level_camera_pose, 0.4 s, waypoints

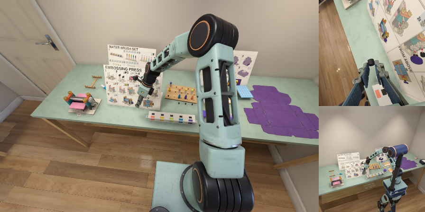R -140 633 494, -38 92 -8, 25 19 95, 18. Base. Head 6 53. Camera 754, 0 80 60, 100 0 0
R465658373462592492525519595018 B500500500 E500500

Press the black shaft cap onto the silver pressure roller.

R426657380444583502517509598010
